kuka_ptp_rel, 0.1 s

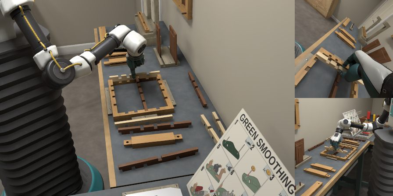R joints -1 36 107 65 -76 -50, 400 -300 69, 4 1 -100, 51 86 2, 1, tips 15 35 124, 16 57 125, 7 45 63, -10 43 56, -21 40 52. Torso joints 443. Base. Camera -342 -1369 797, 50 67 -55, 77 -63 -5

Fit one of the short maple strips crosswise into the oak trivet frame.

PTP_REL {A1 0.21, A2 -0.38, A3 -0.14, A4 -0.31, A5 -0.21, A6 -0.08}
GRIP(0.3)
